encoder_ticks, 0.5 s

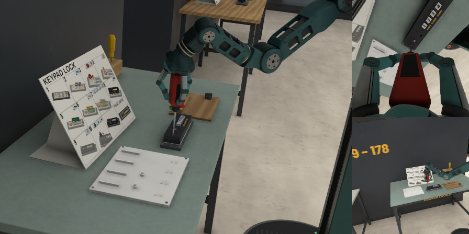R joints -39 46 74 -21 -86 -149, 547 334 179, 0 1 -100, -100 -7 0, 41, tips 0 -30 151, 26 15 151, -23 13 151. Torso joints 725. Base. Camera 276 1752 744, 17 -90 -40, -97 -22 9
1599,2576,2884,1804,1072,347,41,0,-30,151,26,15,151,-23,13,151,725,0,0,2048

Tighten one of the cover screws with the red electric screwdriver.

1598,2576,2877,1796,1070,359,26,1,2,134,-10,-17,119,0,-1,139,725,0,0,2048
